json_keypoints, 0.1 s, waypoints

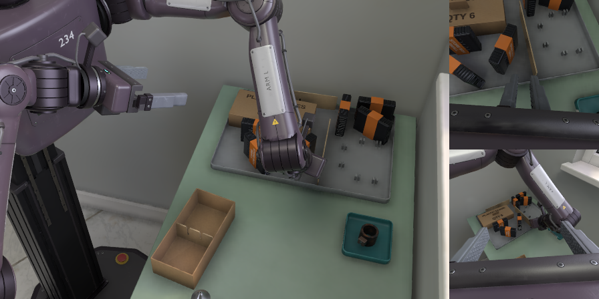R 327 64 478, 29 86 -42, 96 -26 13, 110. L 495 360 126, -10 66 -74, 99 10 -5, 18. Base. Camera 832 -454 1052, -40 57 -72, 82 58 0
{"right": {"points": [292.7, -39.4, 528.4, 264.9, 80.5, 469.4, 389.4, 47.2, 486.3]}, "left": {"points": [507.2, 280.7, 215.2, 513.8, 362.3, 125.5, 476.5, 358.7, 127.3]}, "base": [0.0, 0.0, 0.000]}

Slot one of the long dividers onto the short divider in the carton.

{"right": {"points": [293.1, -40.5, 528.5, 265.3, 79.4, 469.4, 389.8, 46.2, 486.5]}, "left": {"points": [536.0, 316.0, 205.8, 528.1, 401.6, 120.0, 492.2, 390.5, 120.5]}, "base": [-0.4, -0.2, 0.001]}
